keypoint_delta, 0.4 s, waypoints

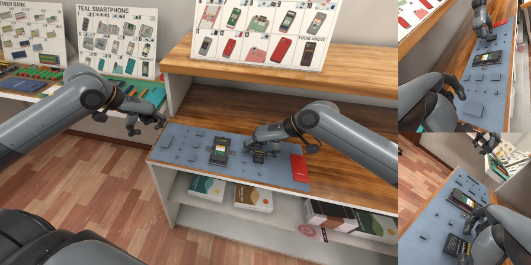R 208 482 376, -1 100 1, -93 -1 38, 18, tips 17 22 107, 26 70 108, 6 44 74, -13 41 66. L -165 397 402, -1 100 0, -86 -1 -52, 25, tips 17 -18 108, 27 -75 109, 6 -44 75, -13 -40 67. Base. Camera 506, 0 71 70, 100 0 0

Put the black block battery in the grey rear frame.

R499503501505500497496500500t500498500i500503501m500501501r500500501 L500500500t500500500i500500500m500500500r500500500
